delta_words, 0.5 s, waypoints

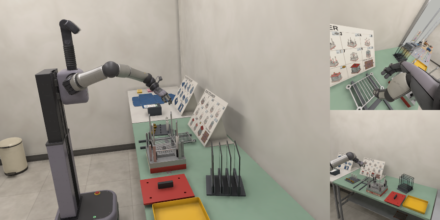R -9 467 1691, 36 91 21, 52 -1 -85, 37, tips 12 14 104, 20 64 105, 5 64 105, -8 34 55. Base. Camera 1503, -2 29 96, 100 6 0

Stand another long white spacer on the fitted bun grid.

R left 15 down 153 away 141 tipaway 1 ccw 1 tipright 1 open 1t500500500i500500500m500500500r500500499 B500500500
